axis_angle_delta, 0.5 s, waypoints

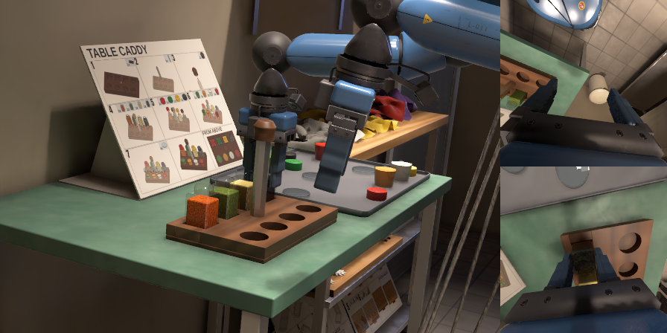R 465 -109 64, 0 0 -100, -99 16 0, 41. L 267 238 174, 17 2 -98, -12 99 0, 94. Base. Camera 46 1284 422, 30 -93 -23, -94 -32 8

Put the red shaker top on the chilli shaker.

right position: 0.1 0.0 0.7; gripper: 5.6
left position: 0.0 0.0 0.0
base: 0.0 0.0 0.0
